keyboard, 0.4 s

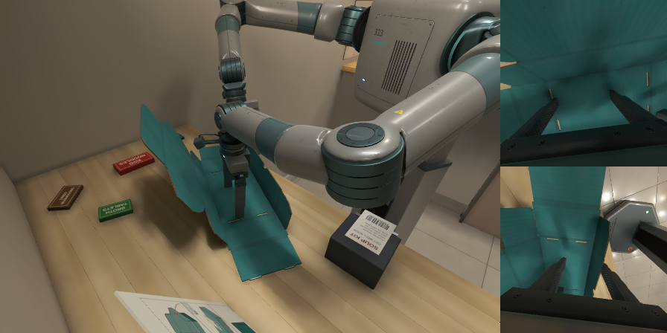R -12 446 713, 15 94 -31, 95 -5 29, 86. L -39 510 564, -1 100 0, -30 0 95, 127. Base. Camera 1405, 1 57 82, 100 -2 0

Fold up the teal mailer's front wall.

R> a38 f23 s12 j1 x1
